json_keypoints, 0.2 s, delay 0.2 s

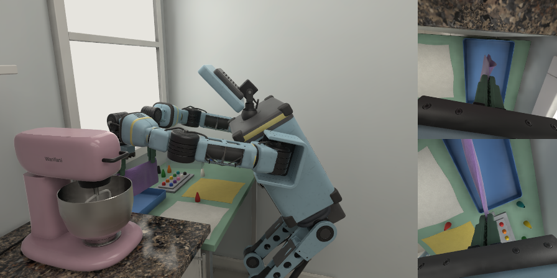R 566 -10 200, 7 -5 -100, 87 -48 9, 3. L 658 151 201, 8 -4 -100, 87 -49 9, 3. Base. Camera 292 1292 609, 1 -97 -24, -100 0 -3
{"right": {"points": [557.5, -4.0, 319.2, 556.2, -4.2, 198.7, 576.0, -15.0, 200.6]}, "left": {"points": [648.7, 155.3, 320.3, 668.0, 145.2, 201.8, 648.3, 156.3, 199.8]}, "base": [0.0, 0.0, 0.000]}

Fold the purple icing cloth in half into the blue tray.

{"right": {"points": [589.5, -9.9, 301.9, 607.6, -17.3, 182.8, 630.1, -27.6, 189.6]}, "left": {"points": [666.7, 155.9, 303.1, 707.5, 138.5, 190.8, 685.0, 148.9, 184.0]}}
